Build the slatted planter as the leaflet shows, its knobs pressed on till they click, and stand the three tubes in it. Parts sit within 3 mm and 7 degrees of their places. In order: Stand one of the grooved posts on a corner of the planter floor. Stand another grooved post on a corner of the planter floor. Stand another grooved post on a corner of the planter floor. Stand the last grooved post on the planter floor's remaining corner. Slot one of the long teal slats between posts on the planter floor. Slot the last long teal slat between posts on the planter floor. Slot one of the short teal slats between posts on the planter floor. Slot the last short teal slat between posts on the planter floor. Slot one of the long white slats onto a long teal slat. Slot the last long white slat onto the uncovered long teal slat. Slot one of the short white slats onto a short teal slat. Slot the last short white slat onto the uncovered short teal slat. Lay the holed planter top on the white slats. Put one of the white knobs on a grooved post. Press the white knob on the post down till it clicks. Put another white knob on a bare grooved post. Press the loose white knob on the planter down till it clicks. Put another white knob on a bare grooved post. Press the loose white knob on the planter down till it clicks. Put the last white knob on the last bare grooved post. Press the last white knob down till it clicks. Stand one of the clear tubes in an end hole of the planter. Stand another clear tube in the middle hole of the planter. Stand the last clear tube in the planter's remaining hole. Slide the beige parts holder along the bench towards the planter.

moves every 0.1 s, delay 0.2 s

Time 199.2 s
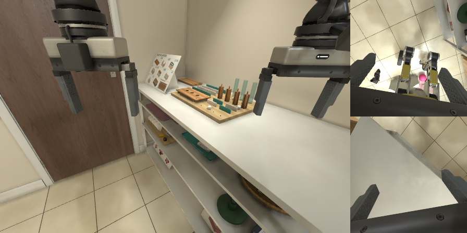C528 R560534315500600500401500511110e602492258 L465531312500600500599500490110e404489275 E506528

hold
R500498500 L500498500
R500494500e500494500 L500494500e500494500
R500488500e500487500 L500488500e500487500
R500482500e500481500 L500482500e500481500
R500477500e500479500 L500477500e500479500
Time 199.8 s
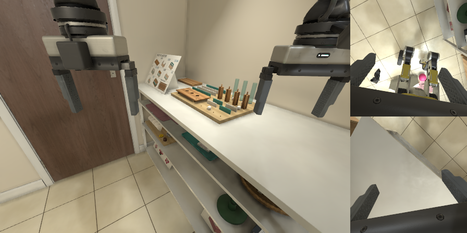C528 R560534315500600500401500511110e602492258 L465531312500600500599500490110e405489275 E506528

R500473500e499477500 L500473500e501477500
R500475500e499477500 L500475500e501478500
R500478500e500479500 L500479500e500479500
R500480500e500480500 L500480500e500479500
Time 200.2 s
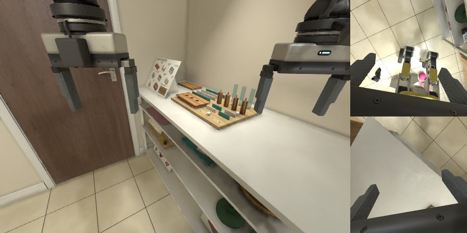C528 R560532315500600500401500511110e602491258 L465529312500600500599500490110e405489275 E506528

R500479500e500479500 L500479500e500479500
R500479500e500479500 L500478500e500479500
R500480500e500479500 L500480500e500479500
R500480500e500479500 L500480500e500479500
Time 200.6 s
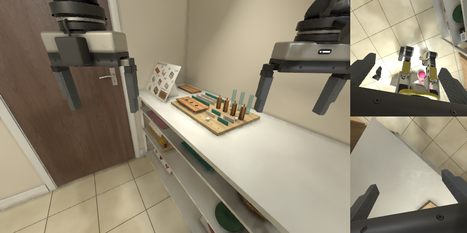C528 R560532315500600500401500511110e602492258 L465529312500600500599500490110e405490275 E506528

R500480500e500479500 L500480500e500479500
R500479500e500479500 L500480500e500479500
R500479500e500479500 L500479500e500479500
R500479500e500479500 L500479500e500479500
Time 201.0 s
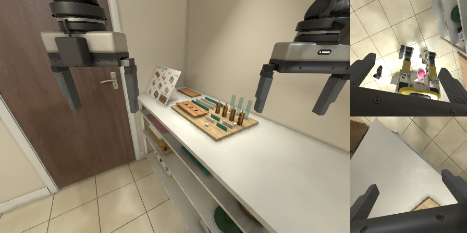C528 R560532315500600500401500511110e602492258 L465529312500600500599500490110e405490275 E506528

R500479500e500479500 L500479500e500479500
R500479500e500479500 L500479500e500479500
R500481500e501480500 L500481500e500480500
R500486500e502481500 L500486500e499481501
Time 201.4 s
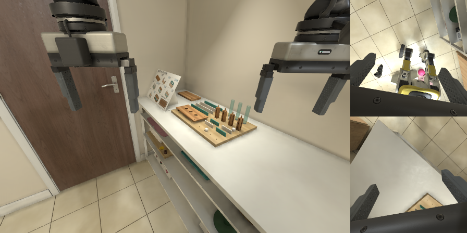C528 R560532315500600500401500511110e602491258 L465529312500600500599500490110e405489275 E506528

R500492500e502488500 L500492500e498488501
hold
hold
hold
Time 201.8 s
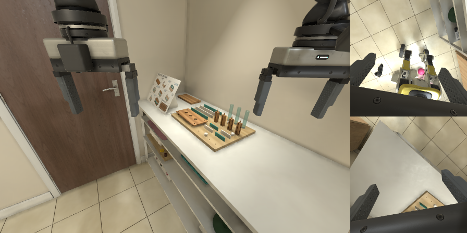C528 R560534315500600500401500511110e603492258 L465531312500600500599500490110e404489275 E506528

hold
hold
B505500507
B514500521
B525501538
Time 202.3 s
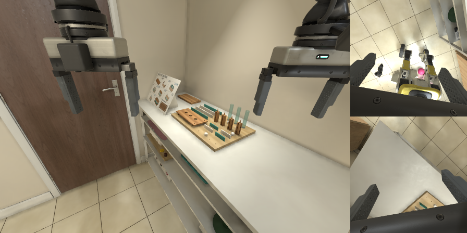C528 R560534315500600501401500511110e603492257 L465531312500600500599500490110e405489276 E506528

L498501503 B535502552
R498501502 B543502563
B547503569
R499500501 B548503571
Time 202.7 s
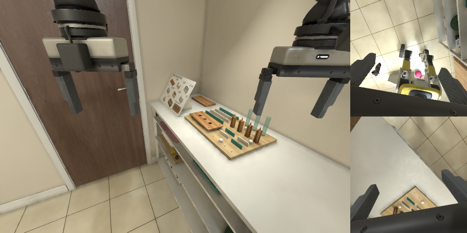C528 R560534315500600500401500511110e603492253 L465531312500600500599500490110e405489275 E506528

B546503569
L499500499 B541502563
B534502552
B525501538
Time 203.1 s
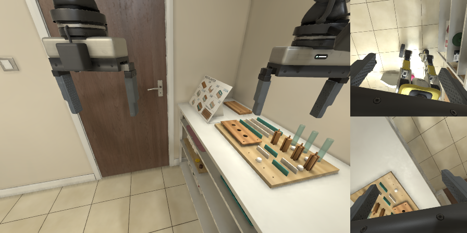C528 R560534315500600500401500511110e603492254 L465531311500600500599500490110e405489275 E506528

L501499499 B515501523
R501499498 B507500509
R502499497 L502499498 B509500504
B520500507
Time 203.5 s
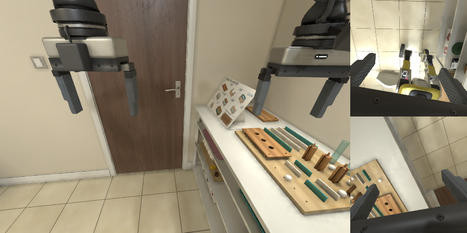C528 R560534315500600500401500511110e602492258 L465531312500600500599500490110e404489275 E506528

B533501514
R499502505 L499502505 B545501519
B554501522
B561501525
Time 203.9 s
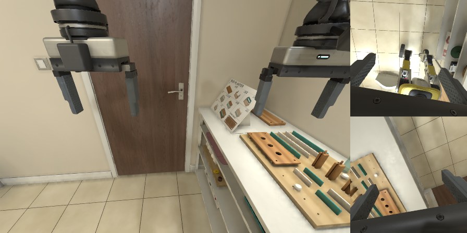C528 R560534315500600500401500511110e603492258 L465531312500600500599500490110e404489275 E506528

B565501527
B566501528
R499500501 B565502527
B562502525
